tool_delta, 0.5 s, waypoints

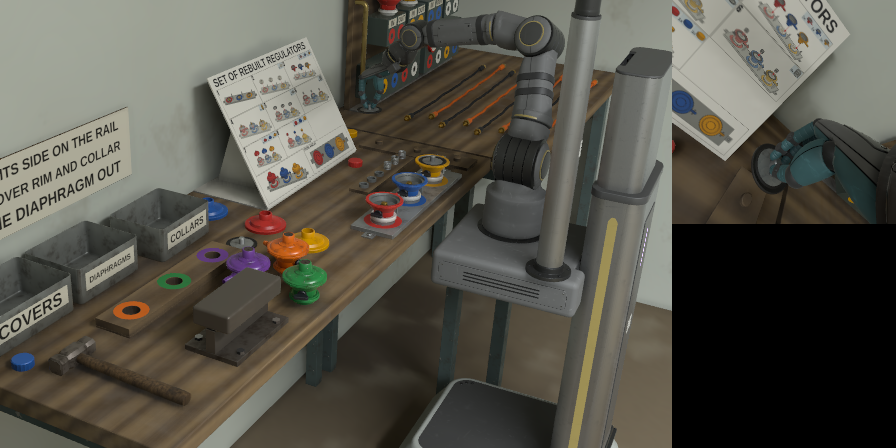R 113 735 2266, -1 100 1, -83 -1 56, 3, tips 12 32 104, 21 47 106, 5 47 105. Base. Camera 850, 2 42 91, 100 -4 0

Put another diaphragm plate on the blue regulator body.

R544427522501500506498t502514495i497490496m500493497 B500500500
